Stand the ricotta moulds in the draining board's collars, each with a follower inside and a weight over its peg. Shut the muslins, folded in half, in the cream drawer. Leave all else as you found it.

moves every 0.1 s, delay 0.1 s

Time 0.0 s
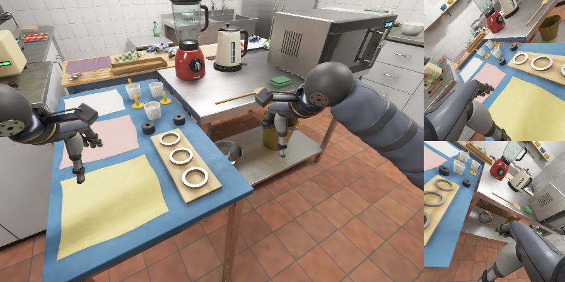C539 R541583357500600500487500599096t515488623i521606624m504606625r487607622l472604602e608572301 L426582337500600500513500401096t515512623i521394624m504394625r488393622l472396602e372569268 E492539

hold
E509499
E531496
E563491
E597486
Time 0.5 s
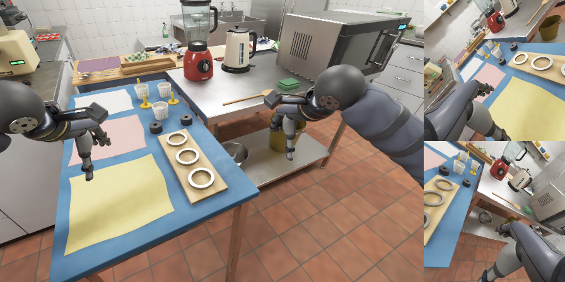C539 R549583354500600500494500600096t515488623i521606624m504606625r487607622l472604602e613572294 L434583342500600500506500400096t515512623i521394624m504394625r488393622l472396602e374569276 E496539

E625482
E641479
E645479
E636480
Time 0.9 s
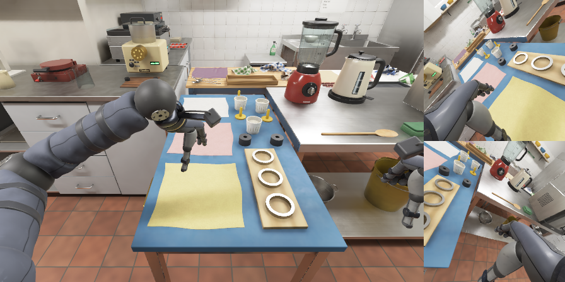C534 R604584311500600500544500590096t515488623i521606624m504606625r487607622l472604602e629574228 L498584358500600500456500410096t515512623i521394624m504394625r488393622l472396602e414571331 E526534

E614484
E581488
hold
hold
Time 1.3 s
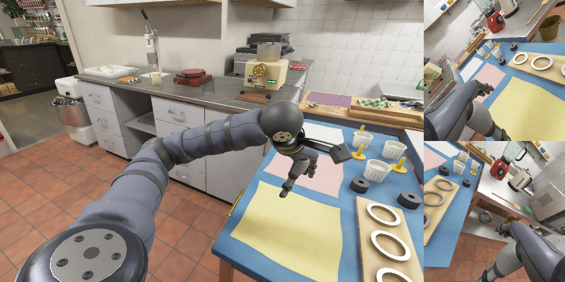C530 R630586254500600500580500560096t515488623i521606624m504606625r487607622l472604602e615575168 L556586344500600500420500440096t515512623i521394624m504394625r488393622l472396602e469572358 E552530

hold
hold
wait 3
E506501
E527505
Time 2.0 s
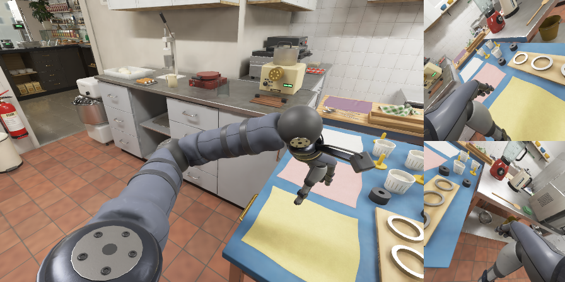C530 R631586249500600500582500557096t515488623i521606624m504606625r487607622l472604602e612575163 L561586342500600500418500443096t515512623i521394624m504394625r488393622l472396602e474572359 E555530

E559510
E588514
E602516
E595515
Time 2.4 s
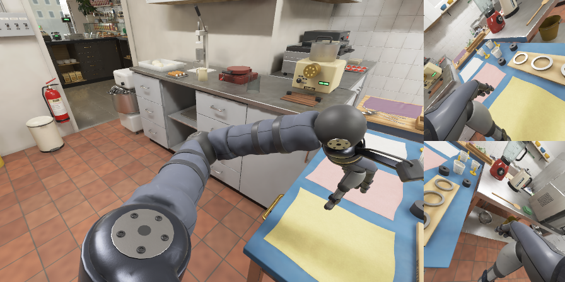C532 R632585224500600500592500540096t515488623i521606624m504606625r487607622l472604602e598575143 L581585328500600500408500460096t515512623i521394624m504394625r488393622l472396602e500572361 E566532

E568511
hold
hold
hold
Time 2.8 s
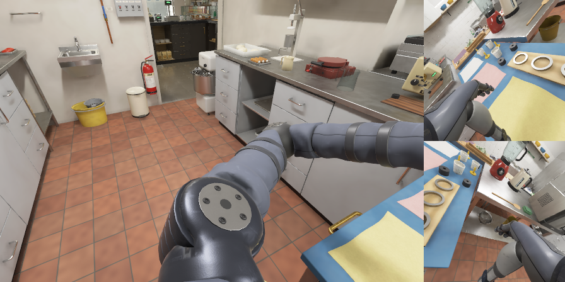C535 R623584180500600500600500508096t515488623i521606624m504606625r487607622l472604602e564573115 L609584296500600500400500492096t515512623i521394624m504394625r488393622l472396602e543571354 E585535

hold
hold
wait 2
R500497500 L500497500
R500492500e500492500 L500492500e500492500
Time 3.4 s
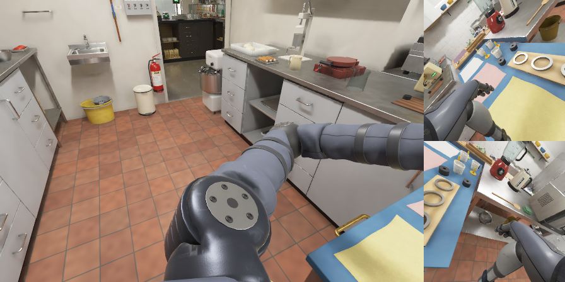C535 R622584178500600500600500506096t515488623i521606624m504606625r487607622l472604602e562573114 L610584294500600500400500494096t515512623i521394624m504394625r488393622l472396602e545571353 E586535

R500484500e500484500 L500484500e500484500
R499478500e500479500 L499478500e500479500
R499475500e501477501 L499474500e501477499
R500473500e501476501 L500473500e502476499
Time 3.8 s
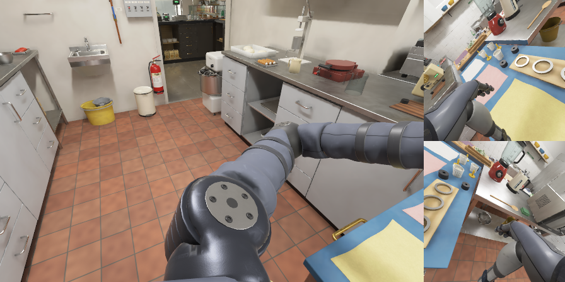C535 R622583178500600500600500506096t515488623i521606624m504606625r487607622l472604602e562574114 L610583294500600500400500494096t515512623i521394624m504394625r488393622l472396602e546571353 E586535

R500475500e501476500 L500475500e501476500
R500480500e500480500 L500480500e500480500
R500482500e499481500 L500482500e499481500
R500479500e500478500 L500479500e499478500
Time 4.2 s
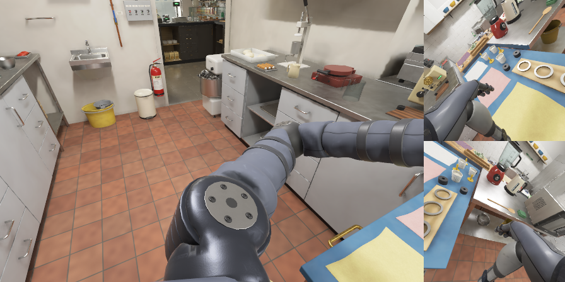C535 R622582178500600500600500506096t515488623i521606624m504606625r487607622l472604602e563574115 L610582294500600500400500494096t515512623i521394624m504394625r488393622l472396602e546571353 E586535

R500477500e500477500 L500477500e500477500
R500477500e500478500 L500478500e500477500
R500480500e499479499 L500480500e499479501
R500486500e497481498 L500485501e497481501
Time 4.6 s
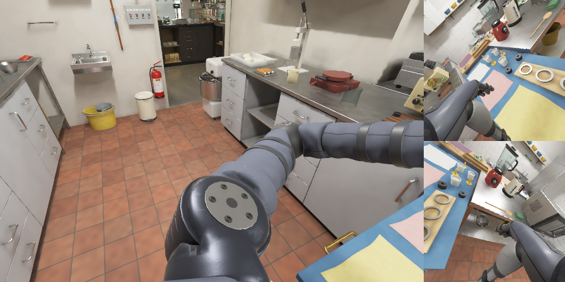C535 R622582178500600500600500506096t515488623i521606624m504606625r487607622l472604602e563574115 L611582293500600500400500494096t515512623i521394624m504394625r488393622l472396602e546571353 E586535

R499493500 L500492500e498489501
hold
hold
R501498500 L500499500
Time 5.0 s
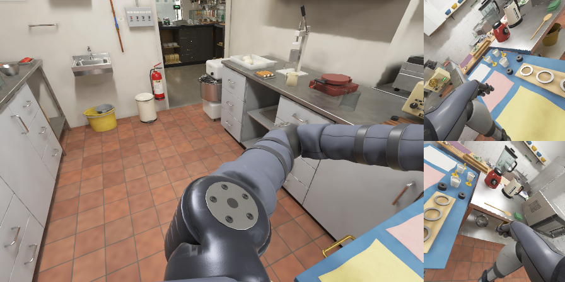C535 R622585178500600500600500506096t515488623i521606624m504606625r487607622l472604602e562573114 L611584294500600500400500494096t515512623i521394624m504394625r488393622l472396602e545571353 E586535

hold
hold
E491501
E470502
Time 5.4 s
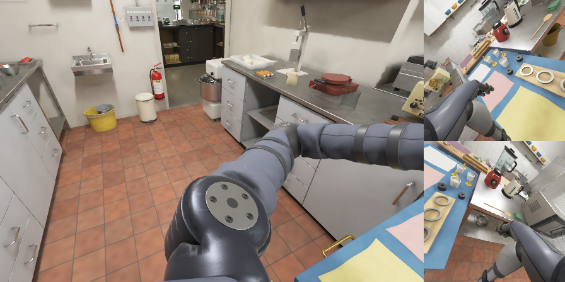C535 R622584178500600500600500506096t515488623i521606624m504606625r487607622l472604602e562573114 L610584294500600500400500494096t515512623i521394624m504394625r488393622l472396602e545571353 E586535

E440505
E408507
E380510
E358512
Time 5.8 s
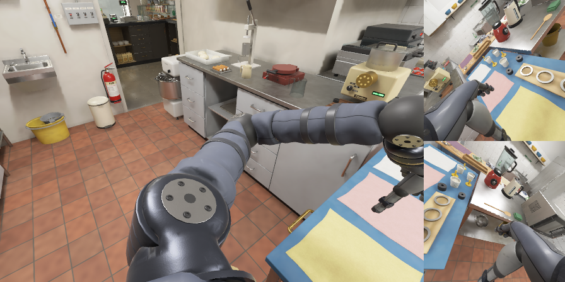C536 R631584213500600500595500532096t515488623i521606624m504606625r487607622l472604602e590573135 L590583321500600500405500468096t515512623i521394624m504394625r488393622l472396602e511570361 E571536

E344513
E339513
E343513
E356512
